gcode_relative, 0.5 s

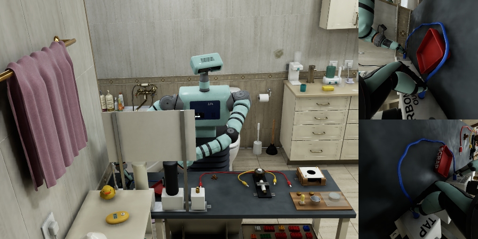R 516 -465 47, 54 -35 -77, -8 89 -45, 0, tips 13 31 105, 14 46 106, 5 37 57. L 521 -213 48, 54 -5 -84, 8 100 0, 0, tips 18 -30 106, 14 -45 106, 6 -36 57. Base. Camera 1913 -21 1089, -91 -7 -41, -6 100 -5

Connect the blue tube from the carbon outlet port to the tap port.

T1 G91 G1 X12.2 Y0.7 Z-1.2 A-0.1 B-0.1 C-0.3 S0.4
T1 M100 (thumb) 0.9 5.4 -2.5
T1 M100 (index) 0.6 -4.6 -1.8
T1 M100 (middle) 0.0 0.0 -1.1
T2 G91 G1 X-5.5 Y-0.1 Z0.3 A0.0 B0.0 C0.0 S0.4
T2 M100 (thumb) 0.6 1.0 0.6
T2 M100 (index) 0.3 0.2 -0.4
T2 M100 (middle) 0.0 -1.2 -2.3
